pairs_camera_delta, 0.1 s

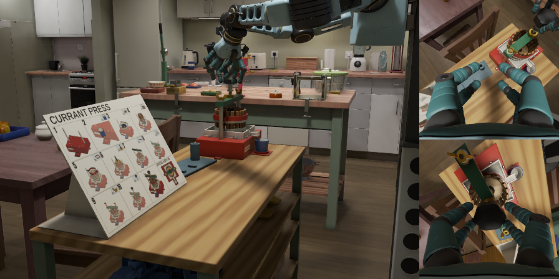R 79 -228 1720, 0 98 21, 66 16 -74, 51, tips 19 -34 131, 19 33 131, -19 34 131, -19 -33 131. L 27 -222 1491, -31 65 69, 87 -10 48, 31, tips 18 24 131, 19 -23 131, -19 -23 131, -19 23 131. Base. Camera 424, 0 -98 -21

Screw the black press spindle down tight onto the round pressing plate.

R: position x=+0 y=-1 z=-1 rotation rx=-0.1 ry=-33.2 rz=-7.2 grip=-1 thumb thumb_x=+0 thumb_y=+0 thumb_z=+0 index index_x=+0 index_y=+0 index_z=+0 middle middle_x=+0 middle_y=+0 middle_z=+0 | L: position x=+0 y=+0 z=+0 rotation rx=+0.1 ry=-0.1 rz=+0.0 grip=-1 index index_x=+0 index_y=+0 index_z=+0 middle middle_x=+0 middle_y=+0 middle_z=+0 ring ring_x=+0 ring_y=+0 ring_z=+0 | base forward=+0 left=+0 turn_left=+0.0
